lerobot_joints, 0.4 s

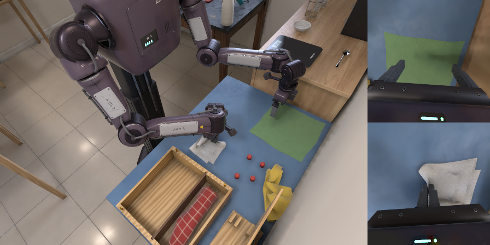R joints 24 5 -60 74 -69 -66 122, 335 44 16, 0 0 -100, 5 -100 0, 3. L joints 12 1 23 82 -48 -96 26, 486 322 95, -1 2 -100, -1 100 2, 108. Torso joints 866. Base. Camera 648 -397 901, -45 39 -80, 75 65 -10
{"right_j1.pos": 23.6, "right_j2.pos": 5.4, "right_j3.pos": -60.1, "right_j4.pos": 73.6, "right_j5.pos": -69.4, "right_j6.pos": -65.5, "right_j7.pos": 122.1, "right_grip.pos": 2, "left_j1.pos": 12.5, "left_j2.pos": 1.4, "left_j3.pos": 22.6, "left_j4.pos": 82.2, "left_j5.pos": -47.7, "left_j6.pos": -96.2, "left_j7.pos": 25.5, "left_grip.pos": 98, "t1.pos": 865.7, "forward.pos": 0.0, "left.pos": 0.0, "turn_left.pos": 0.0}

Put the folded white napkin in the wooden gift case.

{"right_j1.pos": 39.0, "right_j2.pos": 7.0, "right_j3.pos": -81.5, "right_j4.pos": 73.2, "right_j5.pos": -69.9, "right_j6.pos": -47.7, "right_j7.pos": 140.0, "right_grip.pos": 0, "left_j1.pos": 12.4, "left_j2.pos": 1.4, "left_j3.pos": 22.6, "left_j4.pos": 82.2, "left_j5.pos": -47.7, "left_j6.pos": -96.2, "left_j7.pos": 25.5, "left_grip.pos": 98, "t1.pos": 866.0, "forward.pos": 0.0, "left.pos": -0.1, "turn_left.pos": 0.0}
